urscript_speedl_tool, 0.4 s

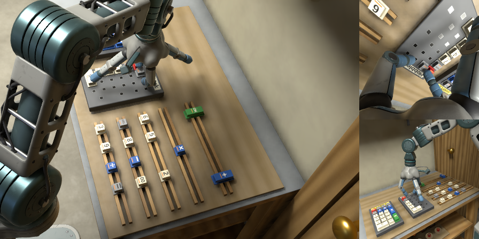R -16 801 708, -5 99 15, -33 -16 93, 33, tips 0 -25 158, 123 0 139, 0 27 158, -123 0 139. Camera 865, 8 82 57, 100 -10 0

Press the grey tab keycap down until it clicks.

speedl(in_tool([-0.002, -0.013, 0.035, 0.02, 0.00, 0.00]), a=5)
rq_move(206)
set_thumb([0.000, 0.000, 0.000])
set_index([0.000, 0.000, 0.000])
set_middle([0.000, 0.000, 0.000])
set_ring([0.000, 0.000, 0.000])
